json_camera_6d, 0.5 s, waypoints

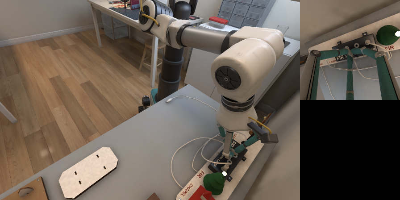R 250 153 444, 30 72 62, -94 11 33, 7, tips 0 -11 198, 8 4 199, -8 4 199. Base. Camera 473, 5 -72 -70
{"arm": {"position": [0.250, 0.153, 0.444], "rotation": [-0.169, 0.680, -0.714, -0.937, 0.113, 0.329], "gripper": 0.007, "thumb": [0.000, -0.011, 0.198], "index": [0.008, 0.004, 0.199], "middle": [-0.008, 0.004, 0.199]}, "base": [0.000, 0.000, 0.000]}

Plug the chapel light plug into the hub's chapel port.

{"arm": {"position": [0.249, 0.150, 0.440], "rotation": [0.032, 0.589, -0.807, -0.971, 0.210, 0.114], "gripper": 0.020, "thumb": [0.000, 0.005, 0.192], "index": [-0.021, -0.010, 0.185], "middle": [0.020, -0.009, 0.186]}, "base": [0.000, 0.000, 0.000]}
